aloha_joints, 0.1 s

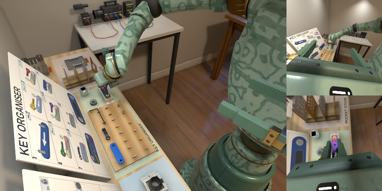R joints 64 62 -86 99 76 -110 -18, 448 -478 65, 10 -59 -80, -99 -16 0, 20. L joints 22 28 -20 142 -120 65 -42, 341 17 354, 21 -97 -7, -97 -20 -12, 110. Torso joints 368. Base. Camera 613 134 577, -37 -63 -69, -87 50 1
[0.390, 0.484, -0.348, 2.487, -2.099, 1.134, -0.737, 1.00, 1.125, 1.080, -1.494, 1.721, 1.318, -1.916, -0.320, 0.18, 0.368, 0.000, 0.000, 0.000]

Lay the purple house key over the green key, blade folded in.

[0.390, 0.484, -0.347, 2.486, -2.099, 1.134, -0.738, 1.00, 1.091, 1.109, -1.516, 1.752, 1.176, -1.833, -0.410, 0.13, 0.368, 0.000, 0.000, 0.000]
